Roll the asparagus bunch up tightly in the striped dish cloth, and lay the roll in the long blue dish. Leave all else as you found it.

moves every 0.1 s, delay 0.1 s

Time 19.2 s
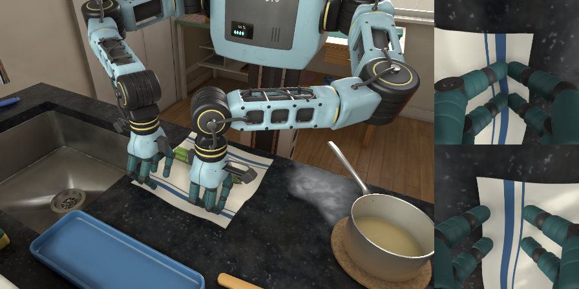C536 R460614377500600500549500587029t519477631i519522631m481523631r481478631e427544444 L495614356500600500451500413000t519509629i519494629m481494630r481508629e571555369

R500503501 L502505503r500508501
L501504501
Lm500499500
hold
hold
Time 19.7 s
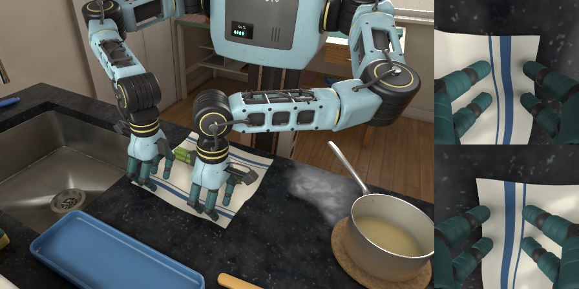C536 R460616377500600500549500587029t519477631i519522631m481523631r481478631e427544444 L496616356500600500450500414030t519523631i519477631m481477631r481523631e571556369

hold
R500501501 L500501500
R500503501 L499502499
R501504501 L499502499
R501503501 L500502500
R501503501 L501503500
Rt500505500i500495500m500495500r500504500 Lt500495500i500505500m500505500r500496500
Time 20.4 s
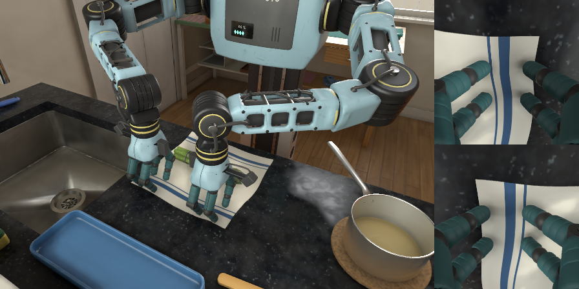C536 R460616377500600500549500587029t519477631i519522631m481523631r481478631e427545444 L495616356500600500450500414030t519523631i519477631m481477631r481523631e571556369

R501503503 L501502501
R502502504r500504500 L502502503t500495500i500505500m500505500r500495500
R503503505t500504500i500495500m500495500r500504500 L502502504t500495500i500505500m500505500r500496500
R503502505t500504500m500496500r500504500 L503502504t500495500i500505500m500505500r500496500
R503502505t500504500i500496500m500496500 L503502505t500495500i500505500m500505500r500496500
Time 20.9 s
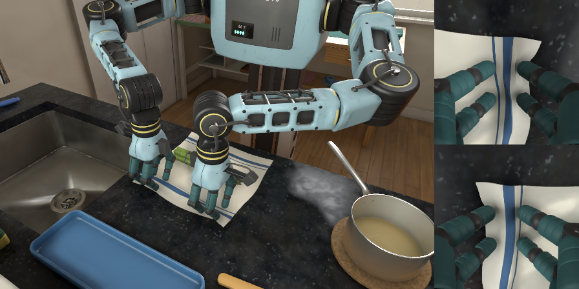C536 R461616378500600500549500587018t519482631i519517631m481518631r481482631e427545444 L496616356500600500450500414018t519517631i519482631m481482631r481518631e571556369

R502502505t500504500i500496500m500496500r500504500 L503502505t500495500i500505500m500505500r500496500
R502502505t500504500i500496500m500496500 L503502504t500496500i500505500m500505500r500496500
R503502505t500504501i500496501m500496501r500503501 L503502504t500496500i500505500m500505500r500496500
Rt500504501i500496501m500496501r500503501 Lt500496500i500505500m500505500r500496500
Rt500504500i500496500m500496500r500504500 Lt500496500i500505500m500505500r500501500
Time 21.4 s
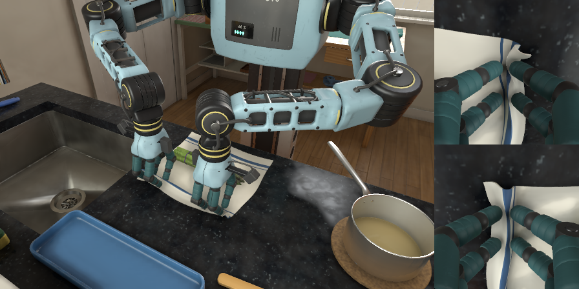C536 R461616379500600500549500587005t519489631i519511631m481511631r481487631e426545445 L497616358500600500450500414004t519510631i519489631m481489631r481512631e572556369

Rt500505500i500495500m500495500r500505500 Lt500496500i500505500m500505500
Rt500505500i500495500m500495500r500505500 Lt500495500i500505500m500505500
Rt500501500i500494500m500495500r500504500 Lt500499500i500501500m500505500
Rt500500499i500499499m500493499r500506500 Lm500505500
Rm500493499r500507499 Lt500492496i500511495m500508496r500493497
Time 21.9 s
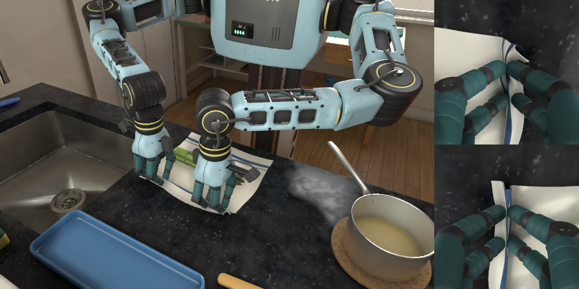C536 R462616380500600500549500587000t519492632i519508632m481507632r481491632e426545445 L497616358500600500450500414000t518507632i519491632m481495631r481513631e572556369

Rt500509496i500487494m500487494r500512494 Lt500480489i500529482m500524483r500474486
Rt500521489i500469481m500469480r500530481 L501503501t500470479i500542466m500536467r500460471
Rt500531479i500457464m500457462r500542464 Lt500467475i500545459m500540461r500457465
Rt500533476i500455459m500455457r500545459 Lt500468476i500544460
Lm500540462r500458466
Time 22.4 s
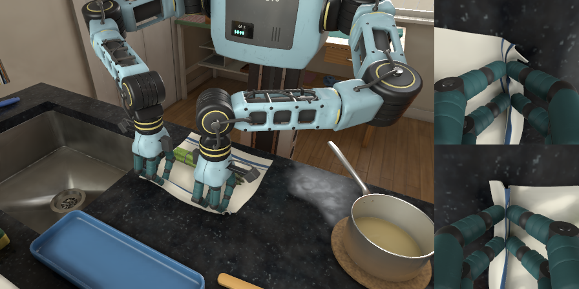C536 R462616380500600500549500587000t519491631i519507631m481506632r481491632e426545445 L497616359500600499450500414000t519506631i519493631m481497630r481511630e572556369

Rm500456458r500544460 Lt500471479i500542461
hold
L501502500
hold
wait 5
R502496503 L502495502
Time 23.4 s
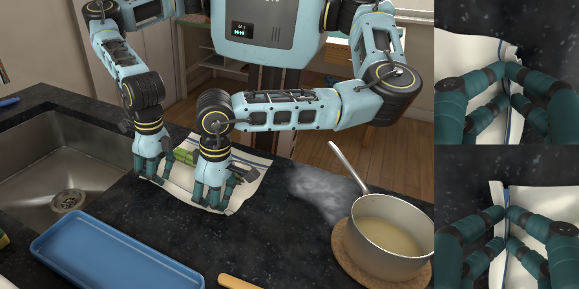C536 R462616380500600500549500587000t519491631i519507631m481506632r481491632e426545445 L497616359500600500450500414000t519503629i519494631m481497630r481511630e572556369

R503488506 L504488505
R507481512 L507481511
R509478516 L510478515
R508484514 L508483513
R504492508
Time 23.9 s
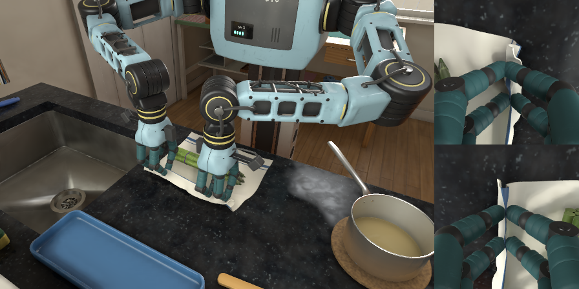C536 R464610383500600500549500587000t519491631i519507631m481506632r481491632e424543447 L499610362500600500450499414000t519503629i519494631m481497630r481511630e575555368

R501498503
hold
hold
hold
hold
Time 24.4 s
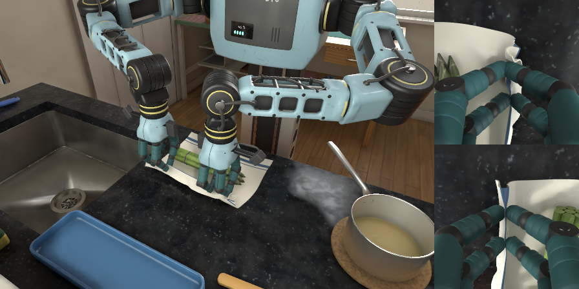C536 R464609384500600500549500587000t519491631i519507631m481506632r481491632e423542448 L499609363500600500450500414000t519503629i519494631m481497630r481511630e576554368

hold
L501500501
hold
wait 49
R503495506 L504495506
R507491512500500501500 L508491512
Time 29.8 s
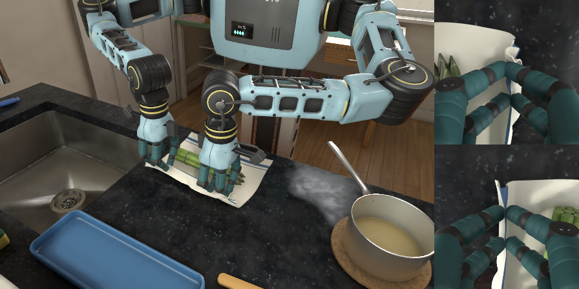C536 R464609384500600500549500587000t519491631i519507631m481506632r481491632e423542448 L499609363500600500450500414000t519503629i519494631m481497630r481511630e576554368

R511489520 L512489520
R514490526 L515490525
R516494528 L516493528
R517497529 L516496528
R515500527e496498506 L515500526
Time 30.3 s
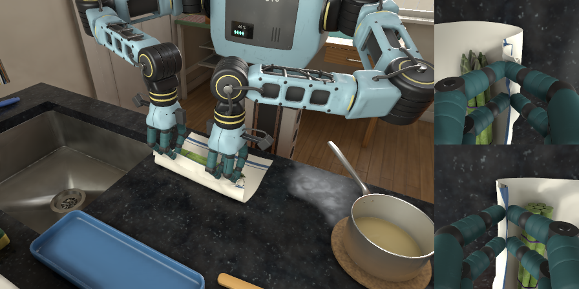C536 R469606392499600500549501587000t519491631i519507631m481506632r481491632e421541451 L504606371500600500450499414000t519503629i519494631m481497630r481511630e581554367

R514502524 L514502523
R511503519 L512504519
R509503515 L509504516
R505503510 L506503510
L503501505
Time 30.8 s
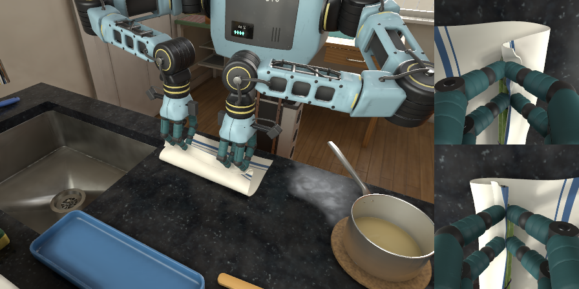C536 R475606402499600500549501587000t519491631i519507631m481506632r481491632e419540453 L509607381500600500450500414000t519503629i519494631m481497630r481511630e585556368

hold
hold
R502499502t500533477i500456461m500457459r500544461 L501499502t500472479i500542462m500540462r500459467
R503498504t500521486i500468476m500469475r500532476 L502498503t500484489i500530477m500527478r500471480
R504498506t500495498i500500496m500501495r500501495 L504498505t500511500i500498496m500496497r500499497
R504498508t500475500i500526500m500527499r500476499 L505498508t500528502i500473500m500470501r500522501
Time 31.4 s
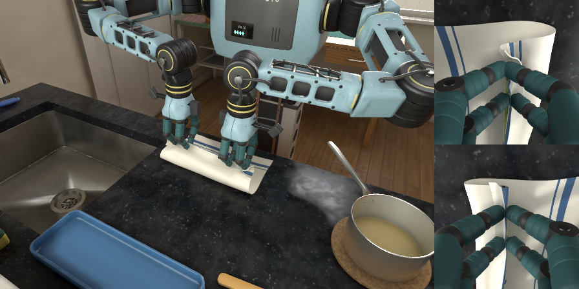C536 R475607403499600500549500587000t519491631i519507631m481506632r481491632e419541453 L510607382500600500450500414000t519504629i519494631m481497630r481511630e585556368

R506499510t500472501i500532501m500531500r500471500 L506498510t500528503i500469502m500466501r500528502
R507499512i500528501r500474501 L506499512t500522501i500474502m500471501
R506500512t500492500i500513500m500513500r500488501 L506500511t500510500m500487500r500511501
R505500510i500504500m500504500r500496500 L505500510m500496500r500503500
R505499507 L503499509500499500500
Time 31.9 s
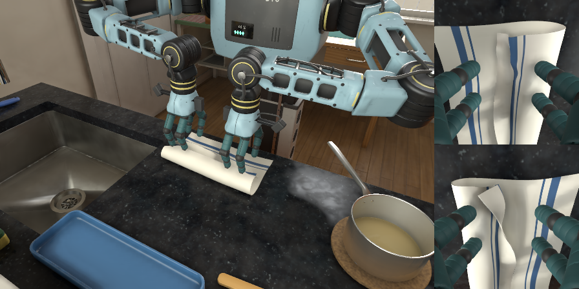C536 R478606407499600500549500587056t519463631i519536631m481536631r481465631e419541454 L512606386500600500450500414053t519535631i519466631m481464631r481536631e587556368

R505497504500500499500t500501500 L500497507500499499500
R503494498503500497500 L494494504503499498500
R501492492506500496500 L488492501507500496500m500501500
R499492485510500494500 L483493496510500494500
R497494481511500493500 L481495491511500493500
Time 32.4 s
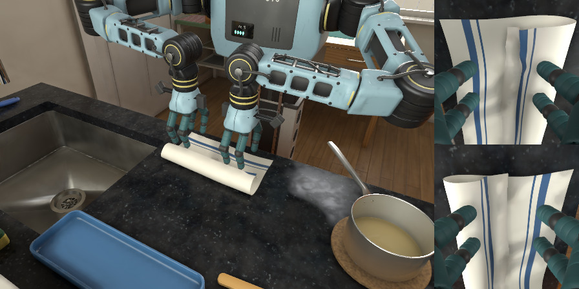C536 R479605408502600503549496587056t519464631i519536631m481536631r481464631e419541454 L511605388502600503451504413056t519536631i519464631m481463631r481536631e584556368

R496497480512500493500 L482497488512500493500
R495500482511500493500 L485499489512500494500
R497501489507500495500 L491500493
R499500495 L496500497
hold
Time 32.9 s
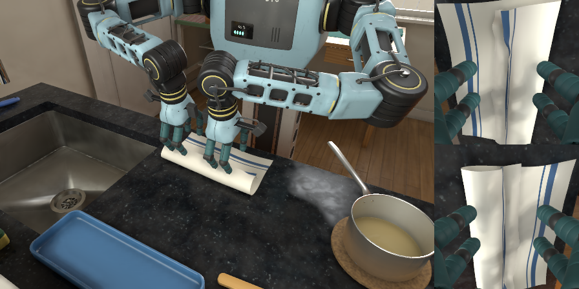C536 R477604400512597520548476584056t519464631i519536631m481536631r481464631e423542448 L504604384512597521452524416056t519536631i519464631m481464631r481536631e574556369

L501499501500500500500
hold
L500500501
L500500501
hold
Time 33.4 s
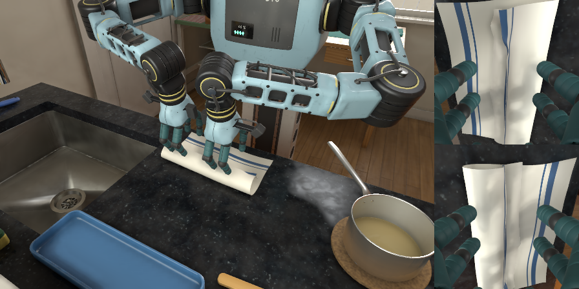C536 R478604400512597521548476584056t519464631i519536631m481536631r481464631e423542448 L504604384512597521452525416056t519536631i519464631m481464631r481536631e573556369

L501500501
hold
L501500500
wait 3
R496506495507502496500t500501500i500499500m500499500r500501500 L497505496506501496500t500499500i500502500m500502500r500498500
R493512490514503493500t500504499i500493499m500493499r500507499 L494510491513502493500t500495499i500507499m500507499r500493499
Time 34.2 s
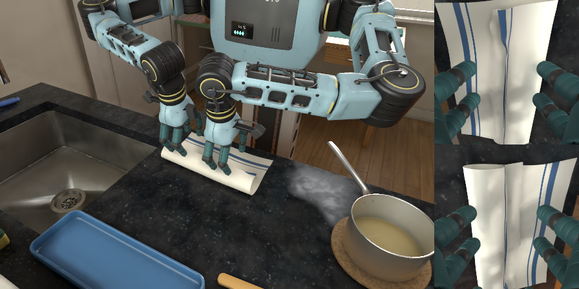C536 R477604400513597521548476584056t519464631i519536631m481536631r481464631e423542448 L504604383513597521452525416056t519536631i519464631m481464631r481536631e573556369

R492518489518502490500t500501500i500499500m500499500r500501500 L494517491517502490500t500499500i500501500m500501500r500499500e474503507
R495520492517501490500t500504500i500494500m500494500r500506500 L495519493517501491500t500499500r500500501e475501507
R499518498512500493500t500499500i500501500m500501500r500499500 L499518498512500493500m500498500r500502500e482500505
R502514503506500496500t500505500i500495500m500495500r500505500 L502514502t500494500i500506500m500506500r500494500e490499502
R503508505t500504500i500498500m500498500r500502500 L503508504t500488500i500512500m500512500r500488500
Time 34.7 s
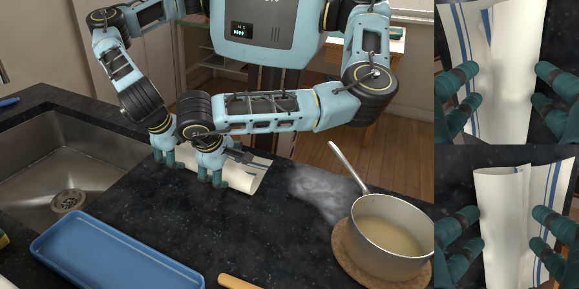C536 R475611396525587543545451574049t519467631i519532631m481532631r481468631e430548442 L502611380525587542455549425051t519534631i519466631m481466631r481534631e564557371

R501504503t500505499i500493499m500493499r500507499 L502504502500500500500t500489500i500512500m500512500r500488500
R500502501t500507499i500488498m500488498r500511498 L500502500t500497499i500504499m500504499r500495499
R499501499r500511498 L499501499499500500500t500493498i500510497m500510497r500490497
R500498500496500503500t500506499i500491498m500491498r500509498 L500499500496500503500t500492498i500512497m500512497r500488497
R501495501491500506500t500506499i500491498m500491498r500510498 L501495502491500506500
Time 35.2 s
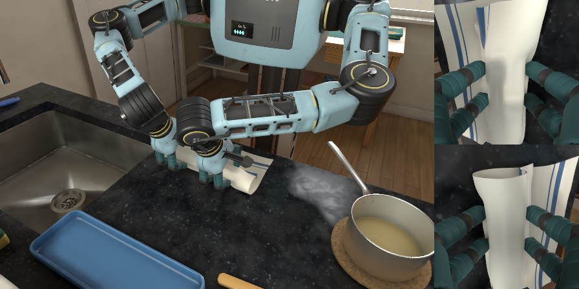C536 R475613397526587543545450574034t519474631i519525630m481525630r481474630e430550442 L502613381526587542456549425034t519524631i519474631m481475631r481525631e563557371

R502492503484500510500e486484510 L502493503484500510500
R503491505478500514500e483481514 L503491505477500513500
R503492506473500517500 L504492506472500517500r500489497
R504494507469500519500 L505494506469500519500
R504497507467500520500t500506499 L505498506467500520500
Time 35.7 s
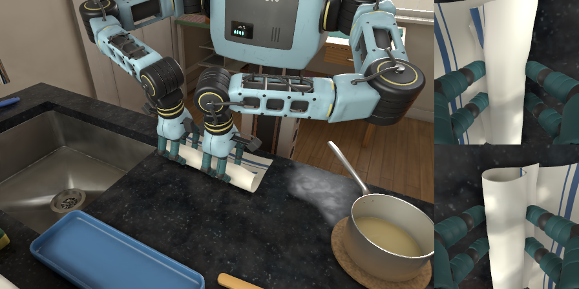C536 R476611397508599515551483584034t519474631i519525630m481525630r481475630e424544447 L503611381509599513449516415033t518524631i519474631m481475631r481525631e573555368

R504500507467500520500 L504500506467500520500
R503503506468499519500r500510498 L504504506468500520500
R503506506470499518500i500490498m500490498 L503506505470500519500
R503506505475500515500 L503506505475500515500
R503505504481500511500 L502505504481500512500
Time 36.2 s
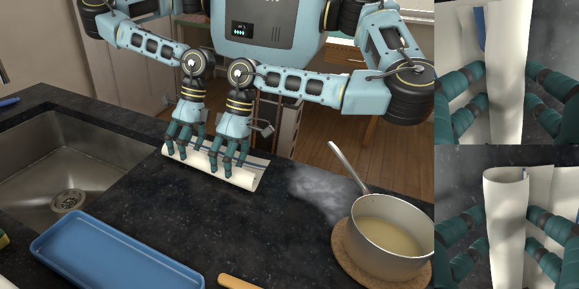C536 R476612399480592467548539579034t519474631i519525631m481525631r481475631e422542450 L503612382480592466453461421033t519523631i519474631m481475631r481524631e582555368

Rt500503499i500495499m500495499r500506499 L501502503t500498499i500507498m500507498r500494498
R501500501497500502500t500497500i500503500m500503500r500498500 L500499501497500502500t500505500i500499500m500498500r500503500
R500496500508500496500t500492500i500509500m500508500r500492500 L500497499508500495500t500510500i500493500m500492500r500509500
R499494499518500490500t500492500i500510500m500509500r500491500 L499494498518500489500t500510500i500491500m500491500r500509500
R497494496531500482500i500507500r500493500 L498494495530500480500t500506500i500493500
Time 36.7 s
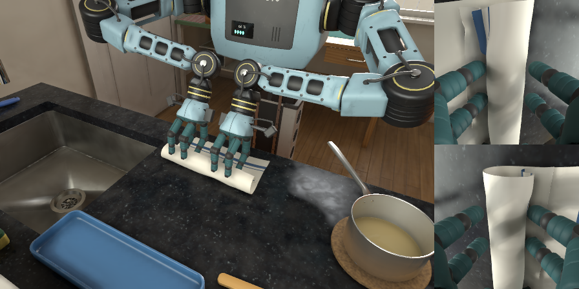C536 R477612399476589461546546576044t519469631i519529631m481529631r481471631e423543449 L503612383477589460454454424043t518530631i519471631m481471631r481529631e583556368

R495495493542500475500r500497500 L496494494541499474500
R495498491549501469500 L494498493550499470500i500499500
R496502491550501467500 L494501493552499471500
R499504494541501471500 L495503496544500477500
R501504498529500479500t500506500i500494500m500494500r500506500 L498504500531500484500t500494500i500506500m500506500r500494500
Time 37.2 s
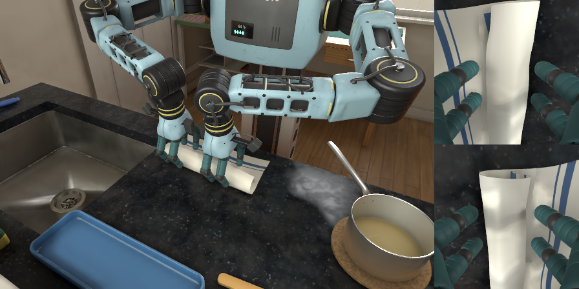C536 R475612397513596526550472582052t519466631i519534631m481534631r481466631e425544446 L503612380516596523452528417052t518534631i519466631m481466631r481534631e573554368

R502503501515500489500t500512500i500488500m500488500r500512500 L500503503517500491500t500488500i500512500m500512500r500488500
R502502502t500512500i500488500m500488500r500512500 L501502503t500488500i500512500m500512500r500488500
R501501501501500499500t500502500i500496500m500496500r500504500 L501501501t500498499i500505499m500504499r500496499
R500501500499500500500t500506499i500490498m500490498r500509498 L501501500499500501500t500494499i500510498m500510498r500491498
R501499500496500502500t500508498i500488497m500488497r500511497 L500499500495500503500t500492498i500512497m500511497r500489497
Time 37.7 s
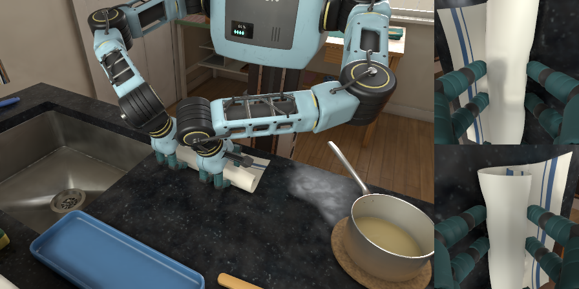C536 R476613397526586543545450574035t519474631i519526631m481526631r481475631e430549442 L502613381526586543456550426035t518526631i519474631m481475631r481525631e563557371

R501497501491500506500 L501497501490500506500
R502495503484500511500t500507498e486486511 L502495502483500510500
R502494504478500514500e483481515 L503494504478500513500e527490491
R503494506472500517500 L504494505472500517500e530488491
R503495507469500519500 L504496506469500519500
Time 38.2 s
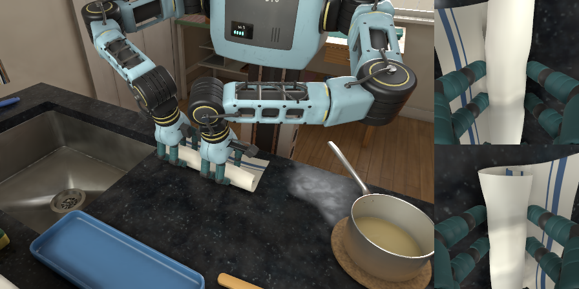C536 R476612397514596524550472582034t519475631i519526631m481526631r481475631e426545445 L502612381514596523451527417034t519525631i519475631m481475631r481525631e570555369

R504498507467500520500 L505498507467500520500
R504500507467500521500 L505500506467500521500
R503502506467500520500 L504502506468500520500
R503503506470500518500 L503503505470500518500
R503504505475500515500 L503504505475500515500
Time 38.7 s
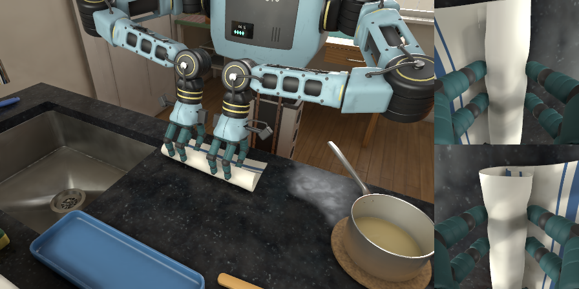C536 R476612398484596476549529582034t519475631i519526631m481526631r481475631e422540450 L503612382485595474451470418033t518524631i519475631m481475631r481525631e581553367

R502503504481500511500i500489497 L502503504481500512500
R501501502488500507500t500503499i500493498m500493498r500506498 Lt500497499i500506498m500506498r500494498
R501498501497500502500t500496501i500502500m500502500r500497500 L501498501497500502500t500504500i500498499m500497500r500503500
R500496500508500496500t500491500i500508500m500508500r500491500 L500496500508500495500t500509500i500492500m500491500r500509500
R498494498518500490500t500491500i500509500m500509500r500491500 L499494498518500489500t500510500i500491500m500491500r500509500
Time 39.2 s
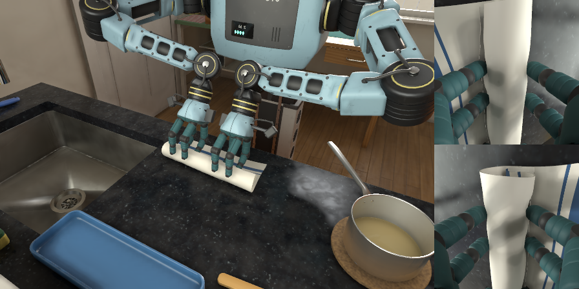C536 R477612399474587457545550574037t519473631i519526631m481526631r481474631e423542448 L504612383474586456456449426036t518526631i519474631m481474631r481526631e582555368

R496493496531500482500i500507500m500507500 L498494495531500481500t500506500
R495494494541501474500t500498500i500503500m500503500 L496494493541500474500
R496498491549501469500r500499500 L494497492549500470500r500501500
R497502491550501467500 L493501494552500471500
R499504494541500472500 L495503497544499477500
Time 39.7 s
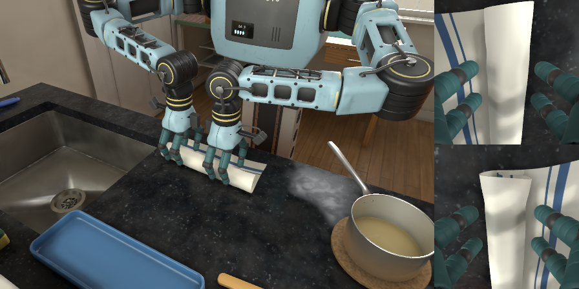C536 R475612398503599511552489585052t519466631i519534631m481534631r481466631e423540448 L503612381508599508449511414052t518534631i519466631m481466631r481534631e577552367

R502504498528500479500t500506500i500494500m500494500r500506500 L498504500531499484500t500494500i500506500m500506500r500494500
R502503501515500488500t500512500i500488500m500488500r500512500 L501503502516500491500t500488500i500512500m500512500r500488500
R502502502t500512500i500488500m500488500r500512500 L501502503506500496500t500488500i500512500m500512500r500488500
R501502501t500503499i500495499m500495499r500505499 L501502502t500498500i500504500m500503500r500496500
R500501500499500501500t500507498i500489497m500489497r500510497 L500501500t500495499i500509498m500509498r500491498
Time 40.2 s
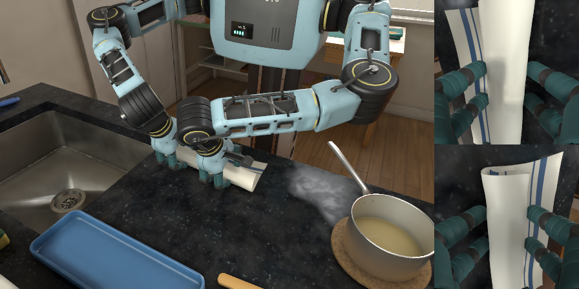C536 R476613397526586543544449574035t519475631i519526632m481526632r481475631e430548441 L502613381526587543456550426035t518525631i519474631m481474631r481525631e564556370

R500499500496500503500t500508498i500487497m500487497r500511497 L500499500496500503500t500493498i500512497m500512497r500489497
R501497501491501506500i500488497m500488497 L501497501491500506500
R502495502484501510500 L502495502483500510500
R503494504478500514500e483481515 L503494504477500513500
R503494506472500518500 L504494506472500517500
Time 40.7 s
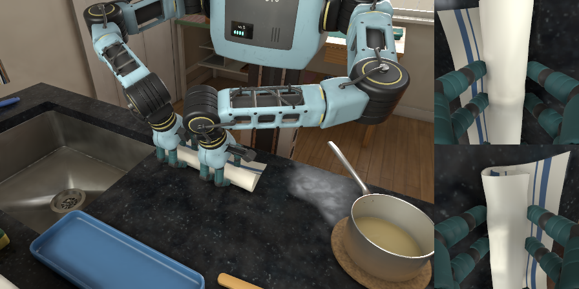C536 R476612397519593532548463579034t519476631i519526631m481526631r481476631e428546443 L502612381519593531452536420034t518524631i519474631m481475631r481524631e567555369

R503495507469500520500 L505496507469500519500
R504497507467500520500 L504498506467500520500
R504500507466500520500 L504500506467500520500
R503502506467500519500t500502500i500495499m500495499r500503500 L504502505468500520500
R503504506470500518500t500505499i500490498m500490498r500509498 L504504505470500519500
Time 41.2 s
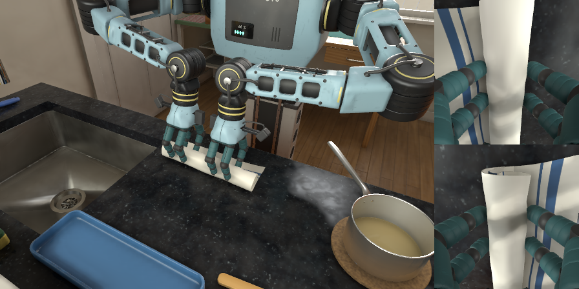C536 R476612398490598485551519584034t518476631i519526631m481526631r481476631e422539449 L503611382491598483450481416034t518525631i519474631m481475631r481524631e580552367

R503505505475500515500t500507498i500488497m500488497r500510497 L503505505475500515500
R502505503481500512500 L502505503481500512500
R501504502489500507500 L501504502488500507500
hold
Rr500511498
